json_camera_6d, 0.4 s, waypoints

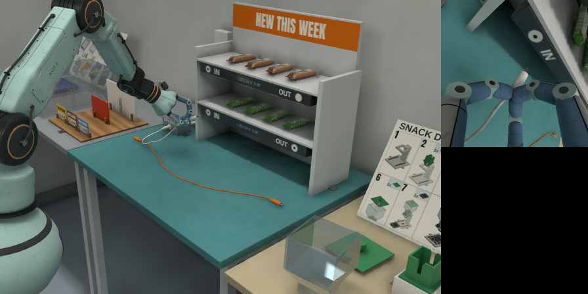R -111 -96 1676, 70 48 53, 64 -10 -76, 1, tips 0 -11 133, 5 2 130, -8 6 133. Base. Camera 726, 1 -91 -41
{"arm": {"position": [-0.111, -0.096, 1.676], "rotation": [0.313, -0.872, 0.376, 0.639, -0.100, -0.763], "gripper": 0.001, "thumb": [0.000, -0.011, 0.133], "index": [0.005, 0.002, 0.130], "middle": [-0.008, 0.006, 0.133]}, "base": [0.000, 0.000, 0.000]}

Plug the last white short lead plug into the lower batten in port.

{"arm": {"position": [-0.093, -0.107, 1.695], "rotation": [0.279, -0.861, 0.425, 0.736, -0.093, -0.671], "gripper": 0.000, "thumb": [0.000, -0.004, 0.129], "index": [0.000, 0.000, 0.127], "middle": [0.000, -0.001, 0.126]}, "base": [-0.001, 0.000, 0.000]}
